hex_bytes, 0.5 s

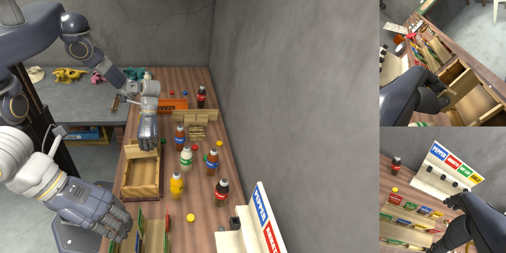R -173 485 239, 0 100 0, 99 0 -14, 96, tips 15 -12 123, 21 106 124, 4 106 125, -13 107 122, -28 104 102. L -155 675 637, 0 100 0, 3 0 100, 0, tips 16 -38 125, 21 -55 125, 4 -52 125, -12 -50 122, -27 -49 109. Base. Camera 834, 2 66 75, 100 -4 0

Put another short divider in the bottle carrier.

8057FE7FE80080080000080080080080080080080080080080080080080080080080D7E783C7EE80A804FFF800800800800800800800800800800800800800800800800800800
